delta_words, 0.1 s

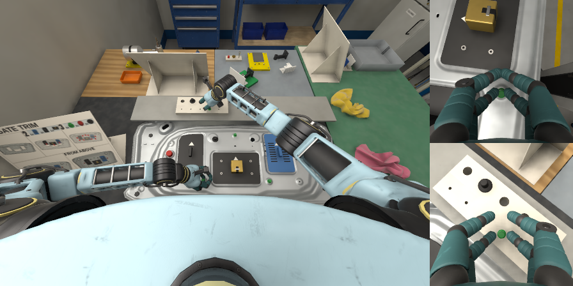R -37 574 505, -35 85 40, 75 0 66, 17, tips 19 -17 131, 19 16 131, -19 16 131, -19 -16 130. L -35 616 127, 53 84 8, 14 0 -99, 0, tips 18 6 130, 19 -6 130, -19 -11 131, -19 11 131. Base. Head 0 64. Camera 634, 0 90 43, 100 0 0

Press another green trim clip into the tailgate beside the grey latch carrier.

R down 7 tipaway 0 open 1t500500501i500501501m500502500r500499501 L down 7 tipaway 0t500494498i500510495m500514494r500486494 B500500500
